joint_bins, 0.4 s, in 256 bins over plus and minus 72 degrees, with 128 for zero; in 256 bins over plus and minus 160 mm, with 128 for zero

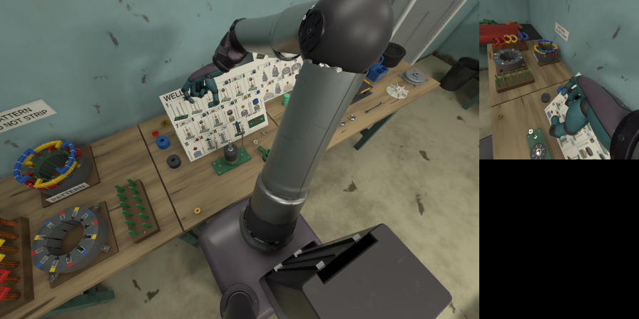R joints 53 24 38 98 32 67 -65, 467 -14 309, -31 32 -90, 73 69 -1, 31, tips 15 15 110, 15 79 111, 6 43 74, -10 40 66, -22 39 59. Torso joints 670. Base. Head -31 60. Camera -1 119 779, 43 -25 -87, -51 -86 0

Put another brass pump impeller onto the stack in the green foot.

120 124 125 134 135 101 147 83 128 127 128 128 128 127 128 128 128 128 128 129 129 128 128 128 128 128 128 128 128
